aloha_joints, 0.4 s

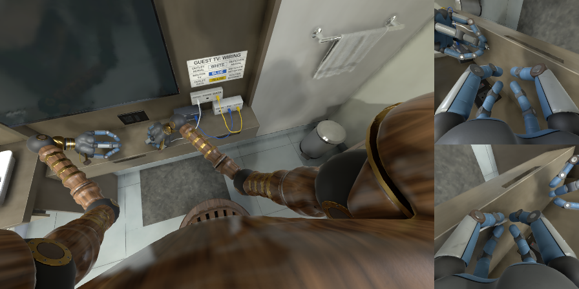R joints -22 15 -11 85 32 -66 2, 630 237 28, 21 66 -72, 83 27 49, 23, tips 0 -21 179, 21 0 179, 0 22 179, -22 0 179. L joints 42 23 -8 79 49 -112 -51, 633 421 67, 18 -69 -70, -81 31 -50, 31, tips 0 26 179, 25 0 179, 0 -25 179, -26 0 179. Torso joints 376. Base. Camera 97 -13 870, 44 -12 -89, -26 -97 0
[0.734, 0.398, -0.133, 1.378, 0.856, -1.958, -0.889, 0.16, 0.000, 0.026, 0.179, 0.025, 0.000, 0.179, 0.000, -0.025, 0.179, -0.026, 0.000, 0.179, -0.377, 0.260, -0.200, 1.491, 0.554, -1.152, 0.037, 0.12, 0.000, -0.021, 0.179, 0.021, 0.000, 0.179, 0.000, 0.022, 0.179, -0.022, 0.000, 0.179, 0.376, 0.000, 0.000, 0.000]

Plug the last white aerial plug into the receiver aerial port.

[0.734, 0.398, -0.133, 1.378, 0.856, -1.958, -0.889, 0.16, 0.000, 0.026, 0.179, 0.026, 0.000, 0.179, 0.000, -0.026, 0.179, -0.026, 0.000, 0.179, -0.376, 0.258, -0.202, 1.488, 0.557, -1.149, 0.024, 0.05, 0.000, -0.015, 0.177, 0.013, 0.000, 0.176, 0.000, 0.014, 0.176, -0.014, 0.000, 0.176, 0.376, 0.000, 0.000, 0.000]
